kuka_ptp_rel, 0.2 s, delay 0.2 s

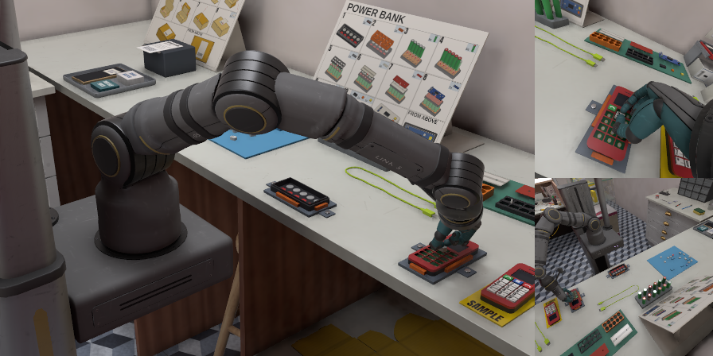R joints 80 54 40 79 5 48 -43, 440 -315 27, -8 40 -91, 99 -11 -13, 0, tips 15 29 91, 15 47 92, 6 36 58. Torso joints 506. Base. Camera -417 -909 640, 57 70 -44, 77 -63 0

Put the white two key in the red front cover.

PTP_REL {A1 -0.02, A2 0.03, A3 -0.02, A4 0.08, A5 0.01, A6 -0.10, A7 -0.03}
GRIP(0.3)
